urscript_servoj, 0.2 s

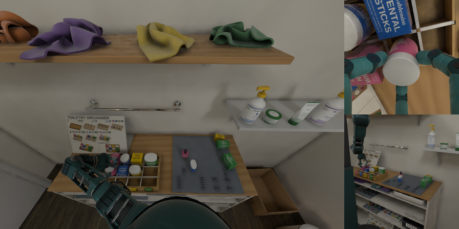R joints -69 39 57 -45 -102 -80, 347 433 104, 11 2 -99, -80 60 -8, 45, tips 0 -31 152, 27 16 152, -26 15 152. Torso joints 726. Base. Head 8 44. Camera 111 12 845, 71 10 -69, 14 -99 0
servoj([-1.1986, 0.6798, 0.9906, -0.7866, -1.7721, -1.3936])
rq_move(178)
set_thumb([0.000, -0.031, 0.152])
set_index([0.027, 0.016, 0.152])
set_middle([-0.026, 0.015, 0.152])
set_torso([0.726])
set_base([0.000, 0.000, 0.0000])
set_head([0.1392, 0.7667])

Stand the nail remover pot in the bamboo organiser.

servoj([-1.1988, 0.6872, 0.8928, -0.7751, -1.7078, -1.3280])
rq_move(204)
set_thumb([0.000, -0.025, 0.150])
set_index([0.019, 0.008, 0.148])
set_middle([-0.020, 0.009, 0.149])
